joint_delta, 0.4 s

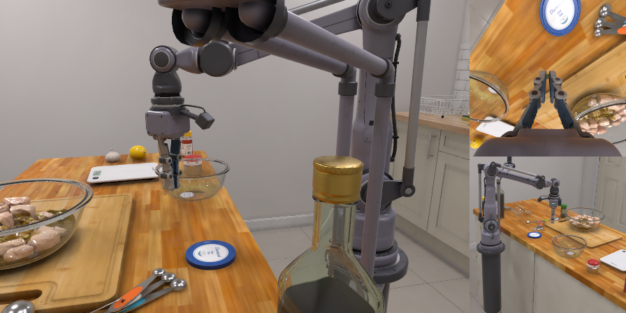R joints -26 2 106 1 90 23, 347 169 125, 0 1 -100, -5 100 1, 5. Camera -135 676 352, 53 -81 -25, -84 -54 0

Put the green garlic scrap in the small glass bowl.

R665532496496500279499
